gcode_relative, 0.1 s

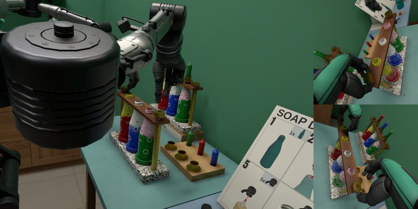R 493 -131 259, -1 0 -100, 63 78 -1, 43, tips 15 17 124, 24 75 125, 6 75 125, -10 40 66, -21 39 59. L 489 141 212, 2 -1 -100, -71 71 -2, 21, tips 15 -29 124, 25 -66 125, 6 -64 124, -10 -43 56, -22 -42 51. Base. Camera 184 -679 435, 46 83 -31, 89 -45 9

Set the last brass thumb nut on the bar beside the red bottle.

T1 G91 G1 X0.0 Y0.0 Z0.0 A0.0 B0.0 C0.0 S31.4
T2 G91 G1 X0.0 Y0.0 Z0.0 A0.0 B0.0 C0.0 S5.6
T2 M100 (middle) -0.8 -1.3 0.6
